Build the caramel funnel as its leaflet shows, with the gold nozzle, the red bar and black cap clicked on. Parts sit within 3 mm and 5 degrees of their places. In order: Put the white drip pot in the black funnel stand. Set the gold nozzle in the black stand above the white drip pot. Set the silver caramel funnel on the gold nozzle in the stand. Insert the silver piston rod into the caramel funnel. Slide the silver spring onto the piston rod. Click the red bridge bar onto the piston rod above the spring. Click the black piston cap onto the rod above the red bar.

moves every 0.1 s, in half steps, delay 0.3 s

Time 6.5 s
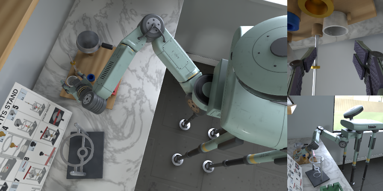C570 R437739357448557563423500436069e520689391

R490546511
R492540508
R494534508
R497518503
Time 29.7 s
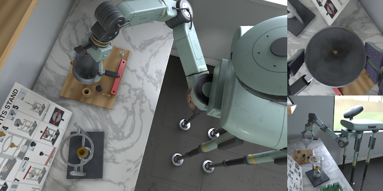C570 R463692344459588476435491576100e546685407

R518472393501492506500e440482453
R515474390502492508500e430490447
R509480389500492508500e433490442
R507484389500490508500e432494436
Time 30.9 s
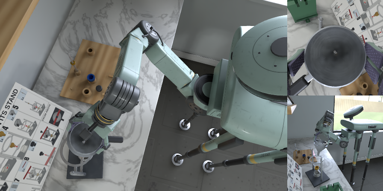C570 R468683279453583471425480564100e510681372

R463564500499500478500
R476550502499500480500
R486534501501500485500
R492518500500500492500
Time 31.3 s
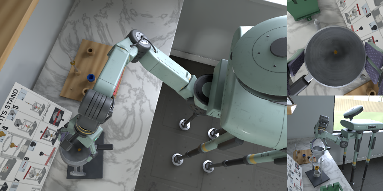C570 R456698277470591470423495563100e504688368

R496508501
hold
hold
hold
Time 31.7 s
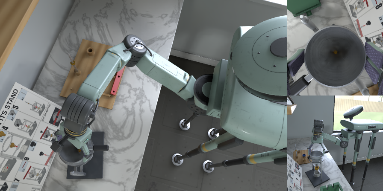C570 R454704277477593470423501563100e502691367

hold
hold
R502496501
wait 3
R502500500
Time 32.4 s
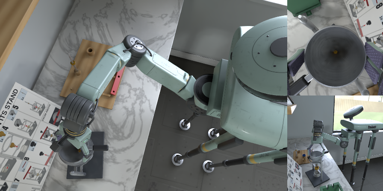C570 R454704277476593470422501563100e502691367

R502504500
R502508500
R500510500501500498500
R500510500
R500510500
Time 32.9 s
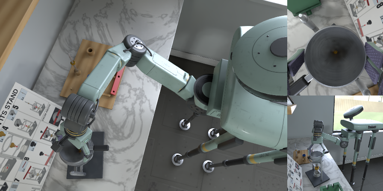C570 R455705277476593470422500563100e502692367

R502510500
R502510500
R500510500
R500508502
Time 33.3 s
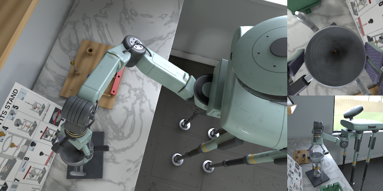C570 R454707277477593471422501563100e502693368

R500504502500500500510
R500500500498500500509
R500498500
R500500500500500500500
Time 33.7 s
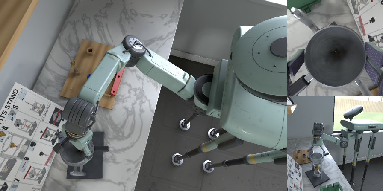C570 R455709277477593471422501563100e501694368

R500500500
hold
hold
R504482507
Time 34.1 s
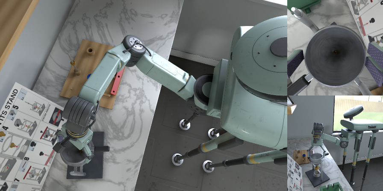C570 R455709277477593471422501563109e501694369

R508462519500500500460e504488501
R508448541500500500460
R504448563498500500460
R497454583497500503460
R493460594497498503460
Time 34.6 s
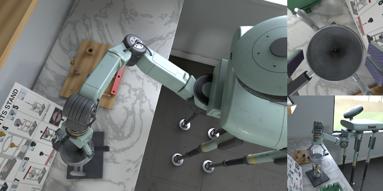C570 R456702281477593471422501563104e503692370

R491466601497498503460
R491472603497500503460
R492476607495500503460
R494482604493498506468e549506560
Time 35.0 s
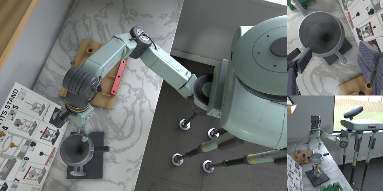C570 R455693300475591468422501562071e509692381

R495490608493498506500e556514565
R497496608491498506500
R495502608490498509500e555530559
R494506606490500509500e560524556
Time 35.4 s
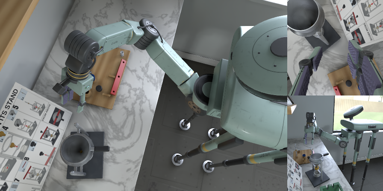C570 R453689322472589463421501562034e519694393

R496512604490500509500e555532549
R490518607488498509500
R485528604486498511500
R481536601484498512500
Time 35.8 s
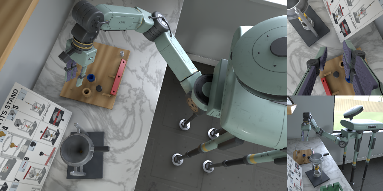C570 R452691345467584456421501561030e531701405

R477542594484498512500
R474548590484498512500
R472554581487498513500
R472552566486498511500
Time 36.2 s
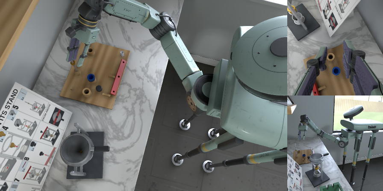C570 R449696364462576447420501559030e537714411

R477542549490500509500
R483532535493500506500
R492516518
hold
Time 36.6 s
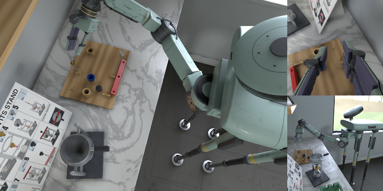C570 R444707379457567439419501558030e539725413

hold
hold
hold
R494510491
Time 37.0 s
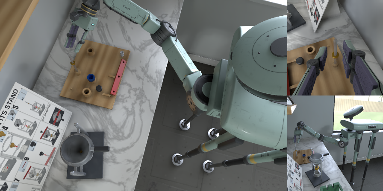C570 R442710383456565438418500558030e539727413

R487522480
R481532474
R479534472
R482530475
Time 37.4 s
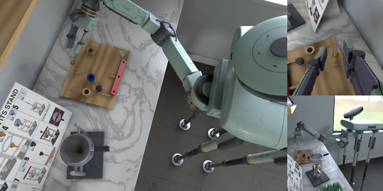C570 R440713380456565438419500558030e539728413

R485522481499500502500
R493512489
R497504497500500500500
hold
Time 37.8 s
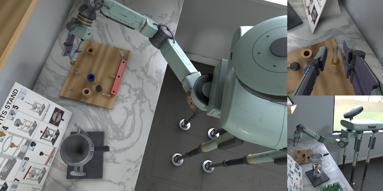C570 R437718376456564438418500558030e537732412

R500500500500500500470
hold
hold
hold
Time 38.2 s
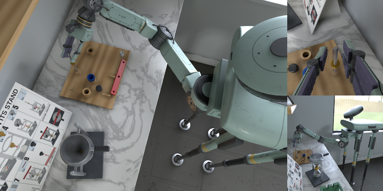C570 R437719375456564438418500558029e537733412

hold
hold
hold
hold
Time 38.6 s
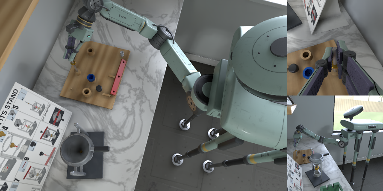C570 R437719375456564438418500558007e537733412

hold
hold
R500478500
R500456500
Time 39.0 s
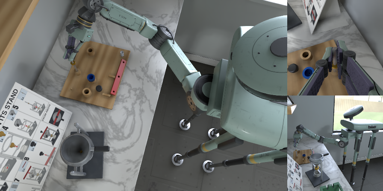C570 R437719375455564438418500558006e537733412

R502440500
R501436498
R504436491
R510436479500498500500
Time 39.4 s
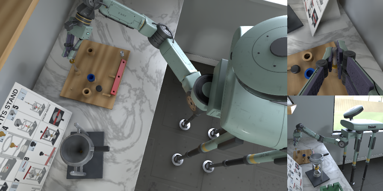C570 R437710375456564438418500558006e535727411

R522438462500496500500
R532438443500494500500
R542438424500492500500
R544440418500492500500
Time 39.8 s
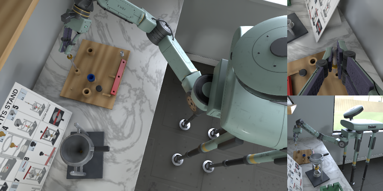C570 R440696370457564437417500556006e533718410

R545440413500492500500
R541444414500492500500
R541446410498492500500e482470484
R540446408498492500500e479468480
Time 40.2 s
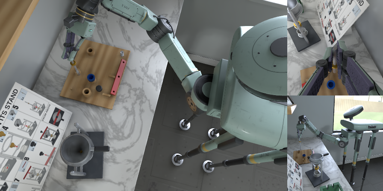C570 R448685355460565435415500553006e533712409

R538446407500492500500
R534448408500494500500
R532450402498494500500
R528454401498494500500
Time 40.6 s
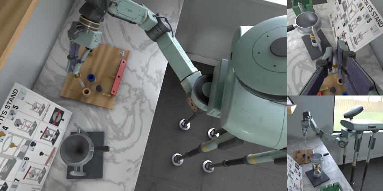C570 R456674336463565433412500548006e529704405

R521460398500492500500
R511468397500492500500
R497478392498490500500
R487488394498490500500
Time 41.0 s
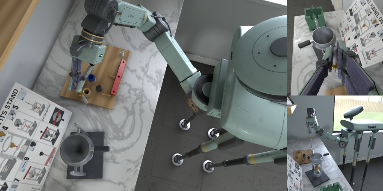C570 R462665315467565432410500544006e524694398

R478498396498490500500
R473504402499492502500
R473508420499494502500
R476508440500494500500
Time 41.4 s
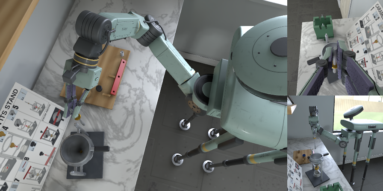C570 R460662293472565429407500537006e515687385

R484506465
R489504480
R496502493499500502500
R500500498
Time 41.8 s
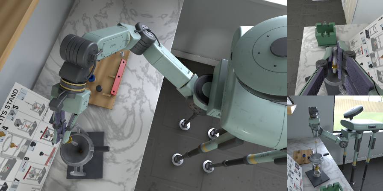C570 R455663279475565428406500533006e509686376

hold
hold
R500520500
R498544499e491534514
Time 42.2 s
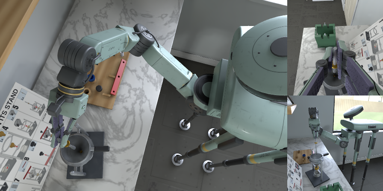C570 R455663278474564428406499533006e509686376

R496570499
R496582499
R498588500
R500584500
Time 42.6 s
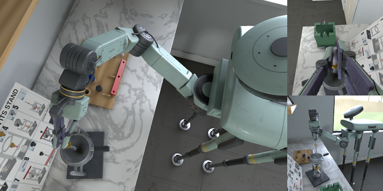C570 R454671278474564428406499533006e508692379

R500572500
R502558500
R500544502
R500536500
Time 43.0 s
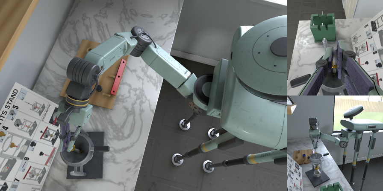C570 R454689277474564427406499533006e508702385

R500528500
R500516500
hold
R498502500500500500517
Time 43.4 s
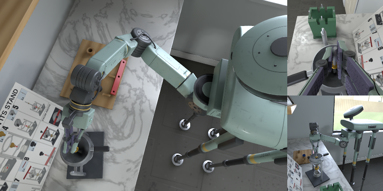C570 R454697277474564428406499533006e509707387

hold
hold
hold
hold
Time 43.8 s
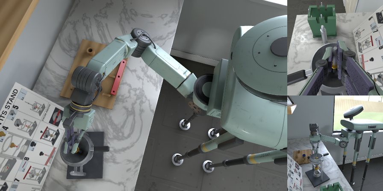C570 R454698277474564428406499533010e509708387

hold
hold
hold
hold
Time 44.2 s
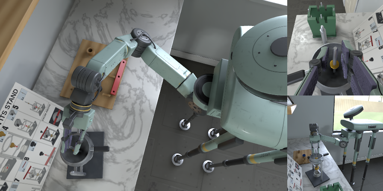C570 R454698277474564428406499533024e509708387

hold
hold
hold
R506484515
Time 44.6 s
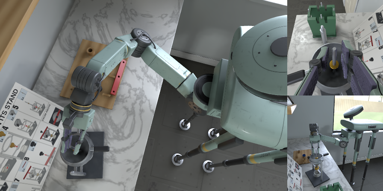C570 R454698277474564428406499533024e509708387

R512468532
R519458555502500500500
R526462568501500498508
R530480585503500497500
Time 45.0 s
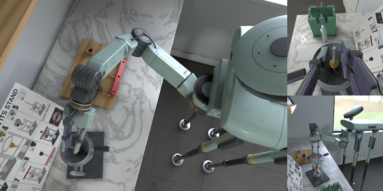C570 R455695281474564428406499533024e510707389

R533500597506500499500
R534518603508500498500
R534528603507500496500
R531538604507500496500
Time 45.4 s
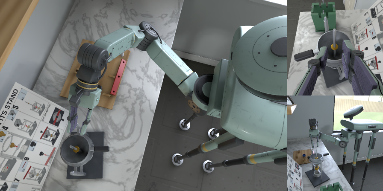C570 R462690301474566430406499534032e518707397

R528544602507498496500
R528546602507500496500e552550537
R528546600507500496500
R527548598507500496500
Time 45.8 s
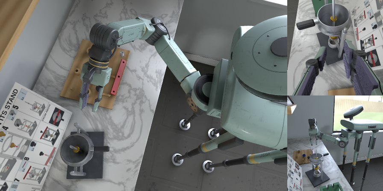C570 R469698322476570433406500533032e530715408

R527548598507500496500
R527548598507500496500
R525548599507500496500
R525548599508500498500e564522520
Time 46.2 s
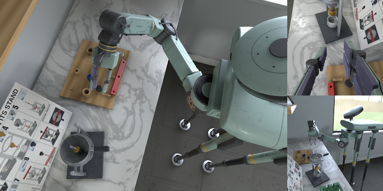C570 R474707340477573436406500534032e542726415

R528550600508500498500e584506524
R528548600507500496500e589488522
R528550600507502496500e582498516
R527550598e576492511
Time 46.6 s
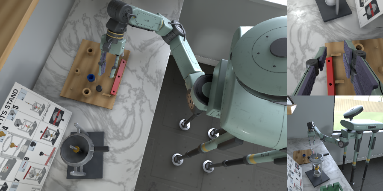C570 R479717361478576439406500534032e556731419

R527550596506500499500e572482508
R526550594507500496500e561484504
R526550593507500496500e554480502
R525550591506500499500e551484500
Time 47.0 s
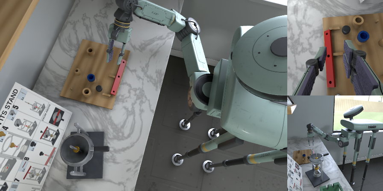C570 R485727382479578442406500534032e573730422

R521544581506502499500e539492499
R517536564e526490498
R512524542504500499500e520480499
R507512523e516480500
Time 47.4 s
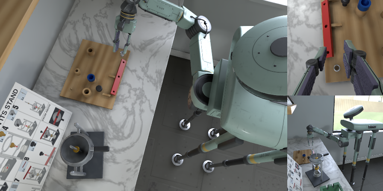C570 R490737401480581445406500535032e583727422

Re504494499
R498498500
hold
hold
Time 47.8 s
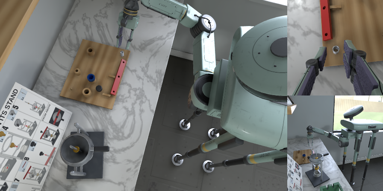C570 R492741407480582446406500535032e586724422

hold
hold
hold
R498502500
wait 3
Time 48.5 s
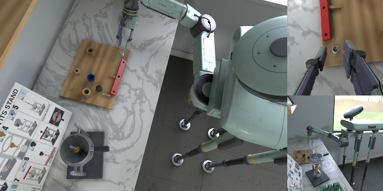C570 R492741407480582446406500535032e586725422

R499512494
R498528490
R495540489
R495542489
R497538488
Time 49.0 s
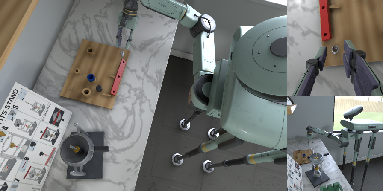C570 R492743406480582446406500535032e586726422

R498530490
R499516494
hold
hold
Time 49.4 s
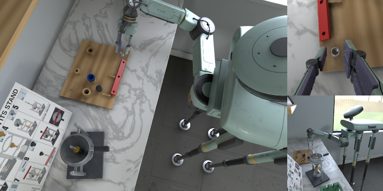C570 R491752403480582446406500535032e587731421

R500500502500500500481
hold
R500500500
hold
hold
